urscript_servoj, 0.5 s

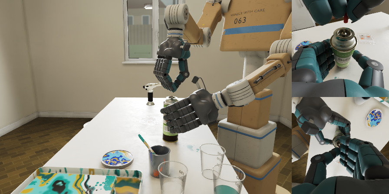R joints 53 -7 58 -1 -104 44, 639 -50 236, 6 -2 -100, 91 -42 6, 0, tips 0 -12 180, 43 8 182, 14 8 182, -14 8 182, -43 8 182. L joints 35 2 38 73 -56 -5, 648 -27 105, 33 -82 -47, -93 -37 0, 59, tips 0 52 180, 43 -32 183, 14 -33 183, -14 -32 183, -43 -32 183. Torso joints 643. Camera 1227 492 365, -63 -75 -22, -77 64 -1
servoj([0.9173, -0.1238, 1.0180, -0.0133, -1.8214, 0.7626]) # right
rq_move(255) # right
set_thumb([0.000, -0.012, 0.180]) # right
set_index([0.043, 0.008, 0.182]) # right
set_middle([0.014, 0.008, 0.182]) # right
set_ring([-0.014, 0.008, 0.182]) # right
set_little([-0.043, 0.008, 0.182]) # right
servoj([0.6174, 0.0296, 0.6701, 1.2732, -0.9802, -0.0822]) # left
rq_move(159) # left
set_thumb([0.000, 0.052, 0.180]) # left
set_index([0.043, -0.032, 0.183]) # left
set_middle([0.014, -0.033, 0.183]) # left
set_ring([-0.014, -0.032, 0.183]) # left
set_little([-0.043, -0.032, 0.183]) # left
set_torso([0.643])

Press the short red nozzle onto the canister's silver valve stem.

servoj([0.9178, -0.1204, 0.9836, -0.0106, -1.7874, 0.7614]) # right
set_thumb([0.000, -0.008, 0.178]) # right
set_index([0.043, 0.007, 0.182]) # right
set_middle([0.014, 0.007, 0.182]) # right
set_ring([-0.014, 0.007, 0.182]) # right
set_little([-0.043, 0.007, 0.182]) # right
servoj([0.6164, 0.0298, 0.6726, 1.2731, -0.9812, -0.0807]) # left
rq_move(183) # left
set_thumb([0.000, 0.036, 0.178]) # left
set_index([0.043, -0.025, 0.181]) # left
set_middle([0.014, -0.025, 0.181]) # left
set_ring([-0.014, -0.025, 0.181]) # left
set_little([-0.043, -0.025, 0.181]) # left
